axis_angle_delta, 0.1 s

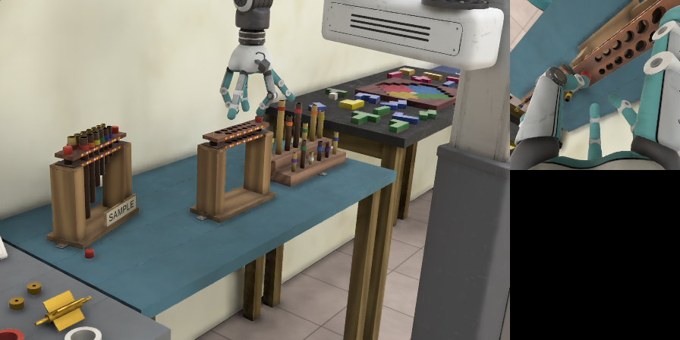R 552 26 821, -2 -1 -100, 97 22 -2, 46, tips 0 -28 144, 111 -36 131, 19 26 146, -19 26 147, -113 -36 129. Base. Camera -609 1001 1223, 71 -61 -34, -64 -77 5

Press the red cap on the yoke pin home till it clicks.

position: 0.2 0.1 -0.1; rotation: 0.24 -0.97 0.03 1.2; gripper: 5.1; thumb: 0.0 -0.8 0.5; index: 0.2 -0.1 -0.2; middle: 0.0 -0.1 0.0; ring: 0.0 -0.1 0.0; little: 0.0 0.0 0.0
base: 0.0 0.0 0.0
